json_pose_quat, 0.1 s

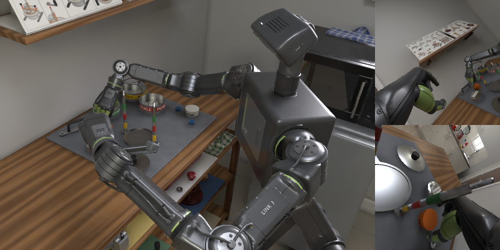R 541 -472 72, 24 -10 -97, 39 92 1, 48, tips 15 4 124, 15 89 126, 6 43 74, -10 40 66, -22 39 60. L 541 10 343, 18 -68 -71, -19 68 -71, 23, tips 15 -20 125, 15 -74 125, 6 -43 74, -9 -40 66, -21 -39 60. Base. Camera 478 849 933, -17 -81 -56, -98 18 5
{"right": {"position": [0.541, -0.472, 0.072], "rotation": [0.129, 0.196, 0.972, -0.023], "gripper": 0.048, "thumb": [0.015, 0.004, 0.124], "index": [0.015, 0.089, 0.126], "middle": [0.006, 0.043, 0.074], "ring": [-0.010, 0.040, 0.066], "little": [-0.022, 0.039, 0.060]}, "left": {"position": [0.541, 0.010, 0.343], "rotation": [0.049, -0.123, 0.916, -0.379], "gripper": 0.023, "thumb": [0.015, -0.020, 0.125], "index": [0.015, -0.074, 0.125], "middle": [0.006, -0.043, 0.074], "ring": [-0.009, -0.040, 0.066], "little": [-0.021, -0.039, 0.060]}, "base": [0.000, 0.000, 0.000]}

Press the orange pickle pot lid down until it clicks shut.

{"right": {"position": [0.546, -0.474, 0.053], "rotation": [0.129, 0.196, 0.972, -0.024], "gripper": 0.046, "thumb": [0.015, 0.007, 0.124], "index": [0.015, 0.087, 0.126], "middle": [0.006, 0.044, 0.074], "ring": [-0.010, 0.040, 0.067], "little": [-0.021, 0.039, 0.060]}, "left": {"position": [0.542, 0.010, 0.343], "index": [0.015, -0.073, 0.125], "middle": [0.006, -0.044, 0.073]}}
